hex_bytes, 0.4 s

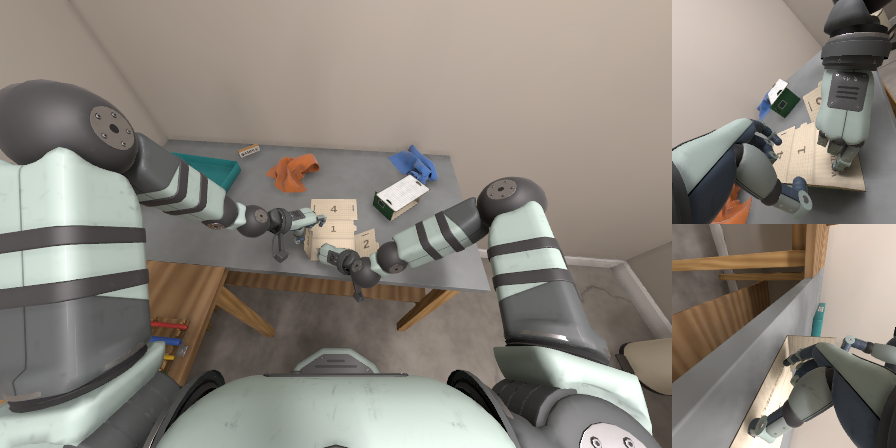R -10 621 324, 11 76 64, -98 -2 19, 55, tips 12 -8 102, 13 82 105, 5 37 62, -8 34 55. L -67 544 350, 16 98 13, -78 21 -59, 34, tips 14 -7 92, 13 -71 93, 5 -37 62, -9 -34 55. Base. Head 0 55. Camera 632, 0 82 57, 100 0 0

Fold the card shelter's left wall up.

80080080080080080081A80080080080080080080080080080080080075081F7687BD7DD7048E9800800800800800800800800800800800800800800800800800
